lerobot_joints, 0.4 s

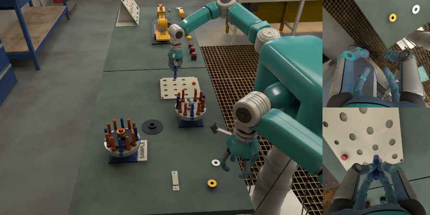R joints 83 97 -99 96 -76 67 -97, 405 -542 105, 1 0 -100, 33 -94 0, 6, tips 0 -10 123, 10 0 123, 0 9 123, -10 0 123. L joints 82 73 -55 110 -76 102 -33, 420 295 259, 1 0 -100, 0 -100 0, 45, tips 0 29 123, 29 0 123, 0 -29 123, -29 0 123. Torso joints 416. Base. Camera 722 765 890, -14 -77 -62, -98 19 -2
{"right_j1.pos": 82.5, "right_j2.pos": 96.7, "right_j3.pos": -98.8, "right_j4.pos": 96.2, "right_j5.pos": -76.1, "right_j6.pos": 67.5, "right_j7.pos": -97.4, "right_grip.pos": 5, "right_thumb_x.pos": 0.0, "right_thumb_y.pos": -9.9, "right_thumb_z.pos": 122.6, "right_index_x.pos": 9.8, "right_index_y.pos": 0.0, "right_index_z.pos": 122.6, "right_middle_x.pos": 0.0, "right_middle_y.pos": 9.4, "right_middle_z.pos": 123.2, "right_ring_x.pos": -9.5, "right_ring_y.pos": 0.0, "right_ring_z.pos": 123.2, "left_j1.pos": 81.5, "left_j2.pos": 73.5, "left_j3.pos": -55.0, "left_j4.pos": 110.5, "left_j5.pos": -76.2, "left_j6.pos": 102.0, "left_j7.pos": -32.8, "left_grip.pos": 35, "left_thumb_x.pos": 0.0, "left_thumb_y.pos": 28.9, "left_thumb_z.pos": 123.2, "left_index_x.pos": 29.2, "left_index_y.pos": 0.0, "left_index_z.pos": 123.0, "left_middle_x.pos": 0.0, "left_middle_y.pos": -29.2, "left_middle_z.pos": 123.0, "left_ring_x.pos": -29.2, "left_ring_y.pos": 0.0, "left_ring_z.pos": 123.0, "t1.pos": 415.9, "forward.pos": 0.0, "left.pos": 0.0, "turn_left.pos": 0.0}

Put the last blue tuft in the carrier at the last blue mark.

{"right_j1.pos": 86.9, "right_j2.pos": 93.8, "right_j3.pos": -94.2, "right_j4.pos": 109.6, "right_j5.pos": -79.3, "right_j6.pos": 72.6, "right_j7.pos": -84.8, "right_grip.pos": 0, "right_thumb_x.pos": 0.0, "right_thumb_y.pos": 0.5, "right_thumb_z.pos": 116.0, "right_index_x.pos": -6.4, "right_index_y.pos": 0.0, "right_index_z.pos": 112.4, "right_middle_x.pos": 0.0, "right_middle_y.pos": -7.8, "right_middle_z.pos": 112.1, "right_ring_x.pos": 8.6, "right_ring_y.pos": 0.0, "right_ring_z.pos": 112.1, "left_j1.pos": 81.5, "left_j2.pos": 73.5, "left_j3.pos": -55.0, "left_j4.pos": 110.4, "left_j5.pos": -76.2, "left_j6.pos": 101.9, "left_j7.pos": -32.8, "left_grip.pos": 36, "left_thumb_x.pos": 0.0, "left_thumb_y.pos": 29.7, "left_thumb_z.pos": 123.7, "left_index_x.pos": 29.4, "left_index_y.pos": 0.0, "left_index_z.pos": 123.6, "left_middle_x.pos": 0.0, "left_middle_y.pos": -29.4, "left_middle_z.pos": 123.6, "left_ring_x.pos": -29.4, "left_ring_y.pos": 0.0, "left_ring_z.pos": 123.6, "t1.pos": 415.9, "forward.pos": 0.0, "left.pos": 0.0, "turn_left.pos": 0.0}
